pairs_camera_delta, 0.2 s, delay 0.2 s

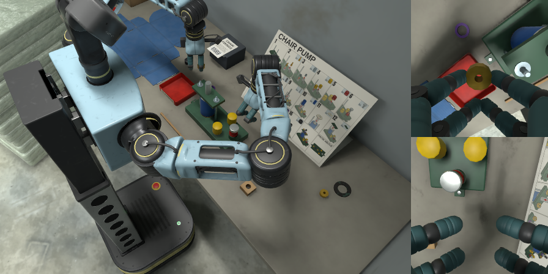R 163 -72 1057, -1 55 83, 74 -56 38, 29, tips 19 -22 109, 19 23 109, -19 23 109, -19 -22 109. L -35 -263 1157, 1 55 84, 2 84 -55, 20, tips 18 17 130, 19 -19 131, -19 -3 131, -19 7 131. Base. Camera 999, 0 -55 -83

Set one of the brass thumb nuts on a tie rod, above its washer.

R: position x=+0 y=+0 z=+0 grip=+1 thumb thumb_x=+0 thumb_y=+0 thumb_z=+0 index index_x=+0 index_y=+0 index_z=+0 middle middle_x=+0 middle_y=+0 middle_z=+0 ring ring_x=+0 ring_y=+0 ring_z=+0 | L: position x=-3 y=+46 z=-32 rotation rx=-0.3 ry=+4.7 rz=+8.1 grip=-14 thumb thumb_x=+0 thumb_y=-14 thumb_z=-5 index index_x=+0 index_y=+21 index_z=-9 middle middle_x=+0 middle_y=+21 middle_z=-13 ring ring_x=+0 ring_y=-21 ring_z=-12 | base forward=+0 left=+0 turn_left=+0.0
